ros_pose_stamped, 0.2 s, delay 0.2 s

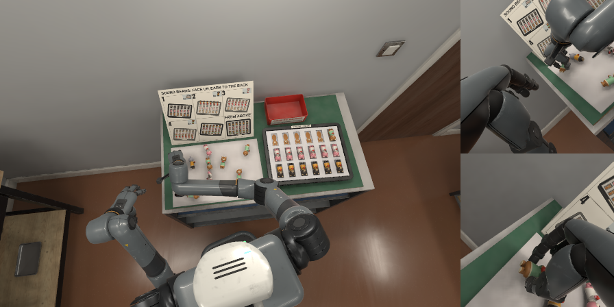R 583 72 940, 0 1 -100, 100 -7 0, 8, tips 16 29 123, 25 62 125, 6 44 70, -13 40 62. L 420 250 1111, 0 -1 -100, -89 45 0, 96, tips 17 13 122, 29 -106 123, 6 -107 125, -18 -107 121. Base. Camera 129 -19 2093, 33 -13 -93, -39 -92 -1
right_pose: {position: {x: 0.5829, y: 0.0716, z: 0.9396}, orientation: {x: -0.731, y: -0.682, z: -0.004, w: 0.003}}
right_gripper: {position: 0.0076}
right_thumb: {thumb_x: 0.0162, thumb_y: 0.0287, thumb_z: 0.1230}
right_index: {index_x: 0.0248, index_y: 0.0619, index_z: 0.1247}
right_middle: {middle_x: 0.0056, middle_y: 0.0436, middle_z: 0.0700}
right_ring: {ring_x: -0.0132, ring_y: 0.0400, ring_z: 0.0622}
left_pose: {position: {x: 0.4195, y: 0.2497, z: 1.1111}, orientation: {x: 0.526, y: -0.850, z: 0.003, w: 0.003}}
left_gripper: {position: 0.0960}
left_thumb: {thumb_x: 0.0169, thumb_y: 0.0127, thumb_z: 0.1219}
left_index: {index_x: 0.0291, index_y: -0.1060, index_z: 0.1235}
left_middle: {middle_x: 0.0056, middle_y: -0.1069, middle_z: 0.1246}
left_ring: {ring_x: -0.0180, ring_y: -0.1070, ring_z: 0.1210}
base: {forward: 0.0000, left: 0.0000, turn_left: 0.000}

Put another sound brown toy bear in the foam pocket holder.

right_pose: {position: {x: 0.5663, y: -0.0206, z: 0.9791}, orientation: {x: -0.785, y: -0.620, z: -0.002, w: 0.002}}
right_gripper: {position: 0.0000}
right_thumb: {thumb_x: 0.0182, thumb_y: 0.0387, thumb_z: 0.1210}
right_index: {index_x: 0.0238, index_y: 0.0519, index_z: 0.1217}
right_middle: {middle_x: 0.0056, middle_y: 0.0437, middle_z: 0.0652}
right_ring: {ring_x: -0.0132, ring_y: 0.0405, ring_z: 0.0583}
left_pose: {position: {x: 0.4193, y: 0.2490, z: 1.1113}, orientation: {x: 0.526, y: -0.850, z: 0.002, w: 0.002}}
base: {forward: 0.0000, left: -0.0001, turn_left: 0.000}
